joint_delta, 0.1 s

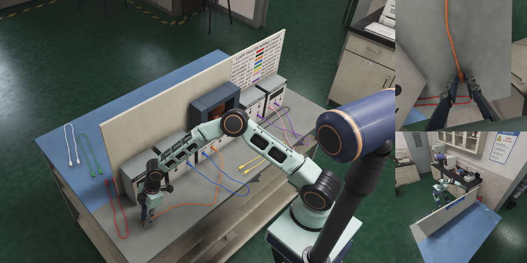R joints -10 64 39 81 -35 38 -30, 521 399 844, 3 27 -96, -100 10 0, 24. Torso joints 399. Base. Camera -171 751 2096, 52 -49 -70, -68 -73 0

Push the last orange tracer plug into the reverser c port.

R498503499496501505499490 B500500500
